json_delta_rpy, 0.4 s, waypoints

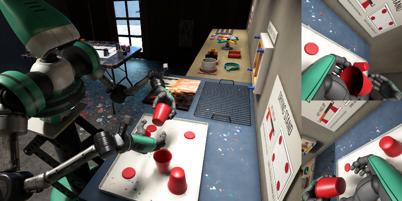R 535 -85 1007, -4 98 -17, 85 -5 -52, 68, tips 15 5 125, 21 88 125, 4 88 126, -12 88 122, -28 91 109. L 536 37 1006, -6 -98 -17, -86 -4 51, 63, tips 15 -8 125, 21 -86 126, 4 -85 125, -12 -80 122, -28 -82 109. Base. Camera 723 -619 1480, -29 80 -52, 95 31 -5

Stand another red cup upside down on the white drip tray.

{"right": {"position": {"x": -15.5, "y": 12.2, "z": -0.3}, "rotation": {"roll": 9.7, "pitch": 3.5, "yaw": -2.2}, "thumb": {"thumb_x": 0.1, "thumb_y": -0.2, "thumb_z": 0.0}, "index": {"index_x": 0.0, "index_y": 0.2, "index_z": 0.0}, "middle": {"middle_x": 0.0, "middle_y": 0.2, "middle_z": 0.0}, "ring": {"ring_x": 0.0, "ring_y": 0.2, "ring_z": 0.0}, "little": {"little_x": 0.3, "little_y": 0.0, "little_z": -0.5}}, "left": {"position": {"x": -19.0, "y": -17.6, "z": 0.3}, "rotation": {"roll": -8.8, "pitch": 4.2, "yaw": 3.2}, "grip": 0.50, "thumb": {"thumb_x": 0.1, "thumb_y": -6.2, "thumb_z": 0.0}, "index": {"index_x": -0.1, "index_y": 3.1, "index_z": 0.0}, "middle": {"middle_x": 0.1, "middle_y": 2.8, "middle_z": -0.2}, "ring": {"ring_x": 0.0, "ring_y": -0.5, "ring_z": 0.0}, "little": {"little_x": 0.0, "little_y": -0.1, "little_z": 0.0}}, "base": {"forward": 0.0, "left": -0.1, "turn_left": 0.0}}
